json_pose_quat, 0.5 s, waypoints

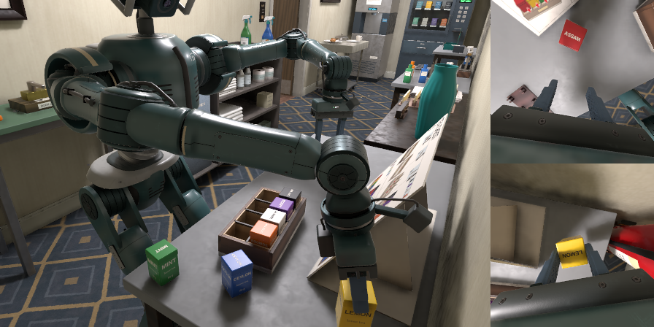R 680 -222 132, 23 10 -97, 41 -91 1, 46. L 439 292 147, 0 0 -100, -74 -67 0, 53. Base. Camera 732 -622 516, -48 76 -44, 84 55 2
{"right": {"position": [0.680, -0.222, 0.132], "rotation": [0.023, -0.970, -0.211, -0.122], "gripper": 0.046}, "left": {"position": [0.439, 0.292, 0.147], "rotation": [0.001, -0.914, 0.406, 0.000], "gripper": 0.053}, "base": [0.000, 0.000, 0.000]}

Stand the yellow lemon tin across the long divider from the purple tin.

{"right": {"position": [0.617, -0.193, 0.172], "rotation": [0.059, -0.850, -0.512, -0.109], "gripper": 0.042}, "left": {"rotation": [-0.001, -0.914, 0.406, 0.001]}}
